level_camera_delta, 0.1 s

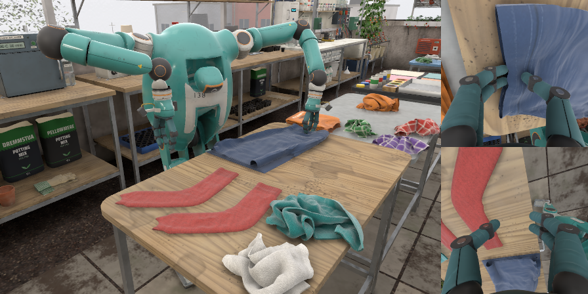R -180 393 955, 2 100 -6, -59 6 80, 49, tips 0 -34 146, 12 33 147, -12 33 147. L 391 497 1339, -14 98 -16, -64 -21 -74, 22, tips 0 20 145, 12 -19 146, -12 -19 146. Base. Camera 1317, 0 39 92, 100 1 0

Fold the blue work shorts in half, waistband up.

R500500500500500500501t500500500i500500500m500500500 L497501498498500502478t500475489i500519493m500519493 B500500500
